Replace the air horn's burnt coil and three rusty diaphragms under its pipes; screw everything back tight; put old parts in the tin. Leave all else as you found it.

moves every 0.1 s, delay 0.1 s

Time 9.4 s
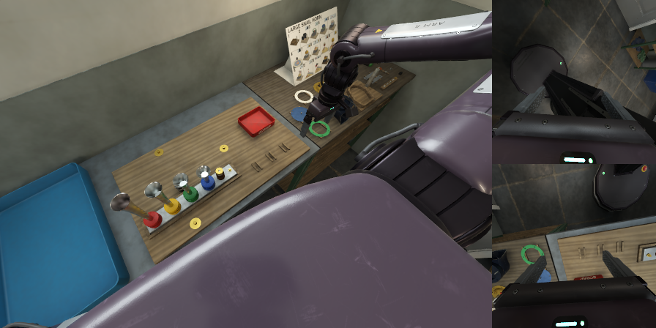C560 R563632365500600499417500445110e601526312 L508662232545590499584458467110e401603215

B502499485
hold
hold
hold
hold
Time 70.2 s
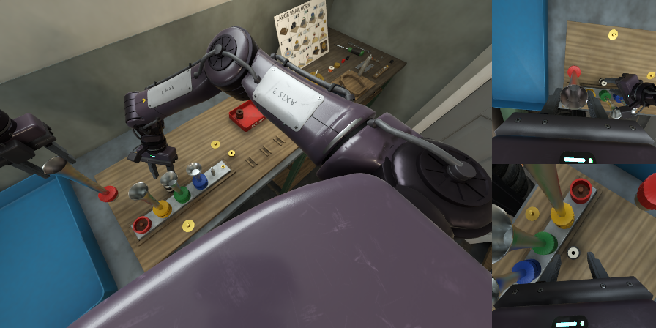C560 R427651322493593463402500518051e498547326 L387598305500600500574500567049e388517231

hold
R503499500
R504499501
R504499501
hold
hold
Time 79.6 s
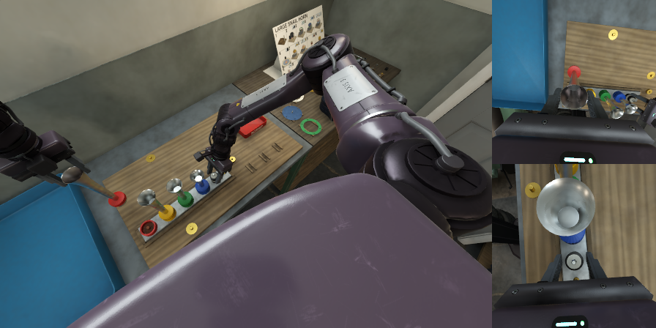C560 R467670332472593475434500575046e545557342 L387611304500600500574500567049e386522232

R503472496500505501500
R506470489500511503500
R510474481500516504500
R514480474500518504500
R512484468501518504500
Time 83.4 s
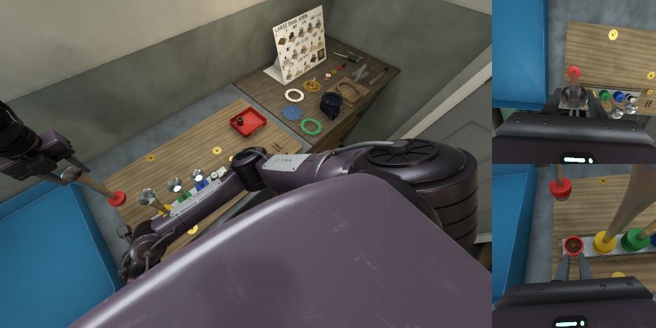C560 R419661276458577548575500566016e506600305 L387611305500600500574500567049e386522233

R494504508
R486509516
R484512518
R487514515
R492513510
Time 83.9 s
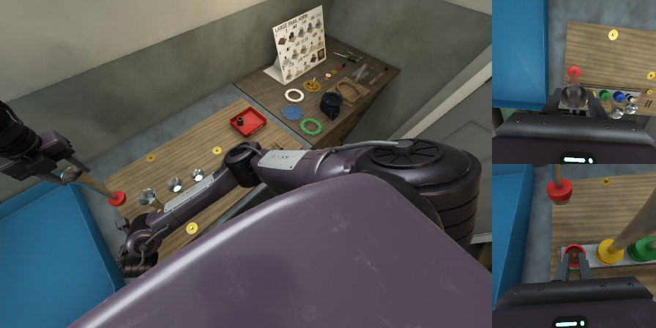C560 R413666283458577548575499566016e503596306 L387611305500600500574500567049e386522233

R497511505
R500510502
R500510501
R500506501
R501501501
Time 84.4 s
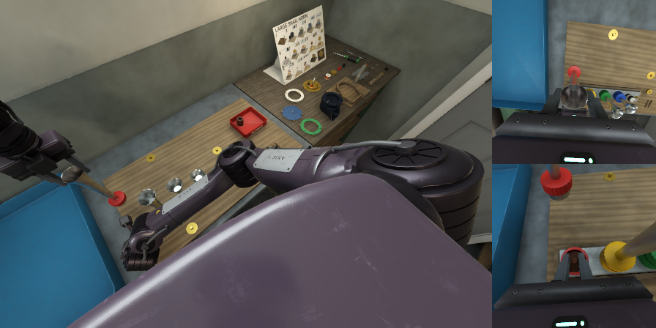C560 R411672285458577548575500566016e500594305 L387610305500600500574500567049e386522233

hold
R502499499500500500484
hold
hold
hold
hold
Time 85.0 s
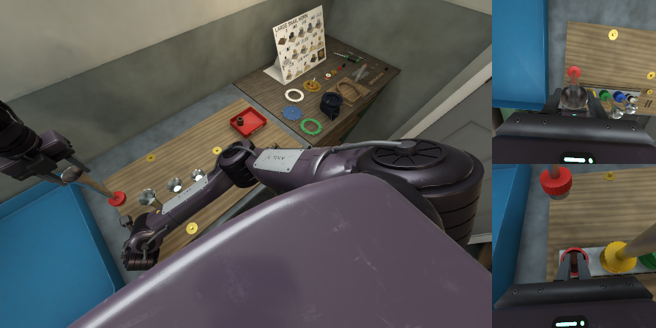C560 R411672285458577548575500566011e500594305 L387611305500600500574500567049e386522233

hold
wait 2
R502490500
R506481499
R520479498
R535481498
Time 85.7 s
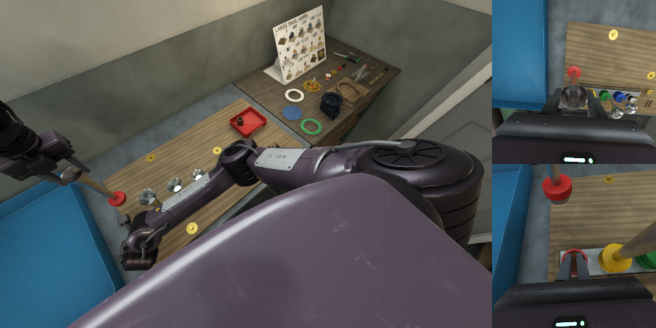C560 R411669285457577548575500566009e501594306 L387611305501600500574500567049e386522233

R546485505
R552489513
R552493521
R550496526
R547499530
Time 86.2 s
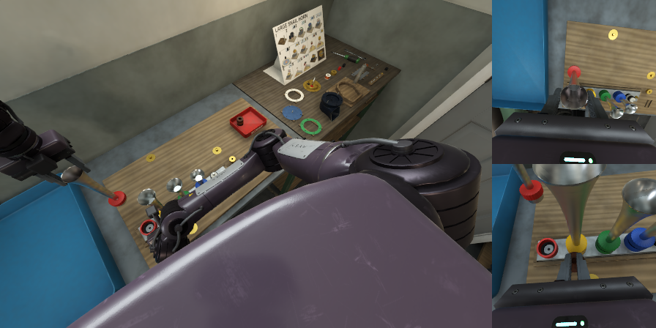C560 R435661290457577548575500567009e521597319 L387610305500600500574500567049e386522233

R545500534
R543501536
R542503537500501500500
R541503539
R540504540500502500500
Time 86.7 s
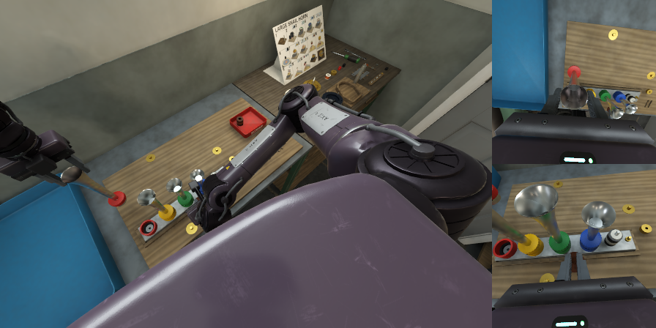C560 R459661308457576548575500566009e536576336 L386611305500600500574500567049e386522232

R539504540e513452511
R538504541500502499500e524465507
R536504542500503500500e543485502
R535504543e558497497
R534503545500502500500e560502491
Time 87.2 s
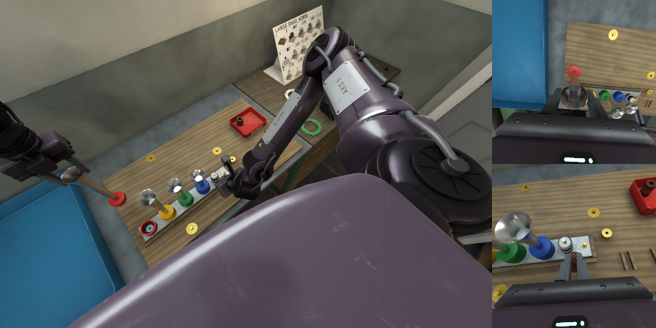C560 R478664329459577549577500564009e548554342 L387611305501600500574500567049e386522232

R530501546500502500500e555502487
R527501547500502500500e548505484
R523500548501502500500e538507484
R520499550501502500500e530507485
R517498551500502500500e521507488
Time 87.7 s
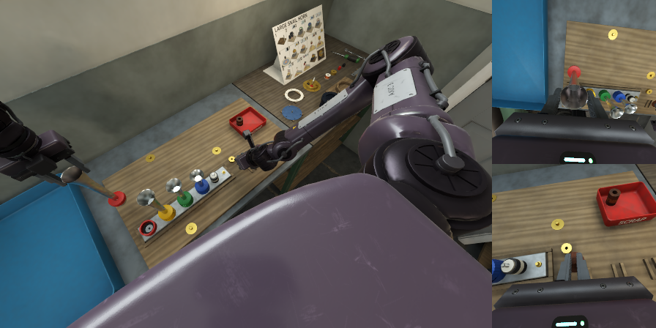C560 R495665358461577551580500560009e577555335 L386610305500600500574500567049e385522232

R515497552500502500500e507505495
R511496553500503500500
R507495553
R503495553500502500500
R502495553500502500500
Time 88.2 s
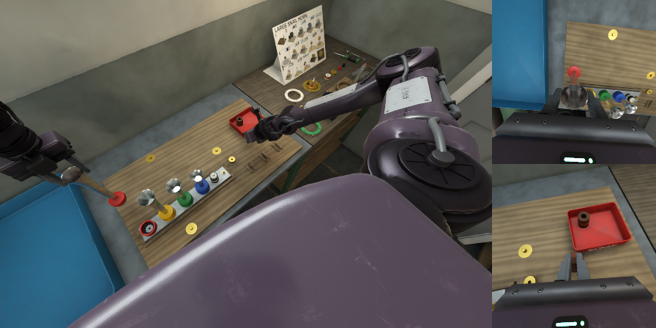C560 R502664388463577553582500557009e581557332 L386611305500600500574500567049e385522232

R502495553501502500500
R502497553501503500500
R501500551
R501506541500502500500
R501510528
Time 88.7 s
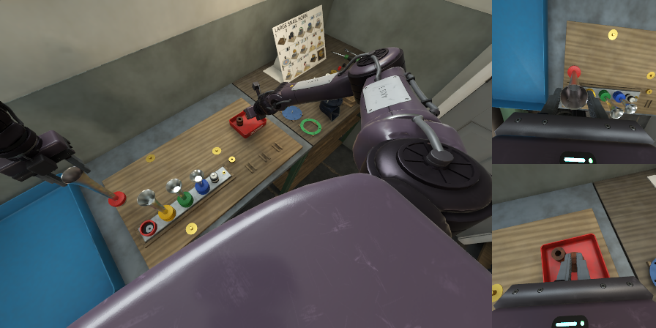C560 R503664419465577554584500554009e568561337 L386611304500600500574500567049e385522232

R500507513
R500501502
hold
hold
hold
